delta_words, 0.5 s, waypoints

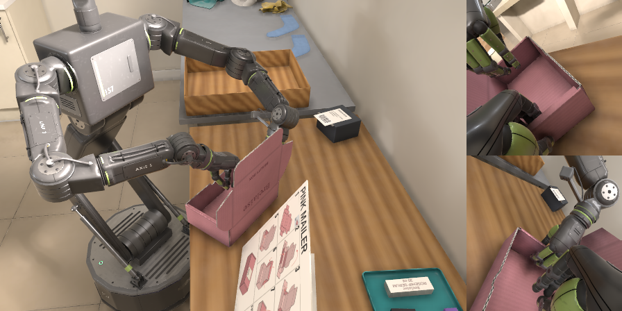R -37 758 821, 17 98 -5, 75 -10 65, 1, tips 9 35 122, 23 49 125, 2 53 125, -13 51 122, -28 53 109. L 55 825 902, 2 100 2, 69 -3 72, 3, tips 15 -39 121, 19 -58 124, 4 -57 123, -12 -57 122, -28 -59 109. Base. Camera 1639, -2 62 78, 100 3 0

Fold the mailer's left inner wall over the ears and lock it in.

R right 26 up 13 away 80 tipnear 15 ccw 9 tipright 1 close 1t508528486i497484491m502490495r500501500l500501500 L right 1 down 5 away 1 tipaway 0 close 3t502474488i500522490m501511495r501506497l500501500 B500500500
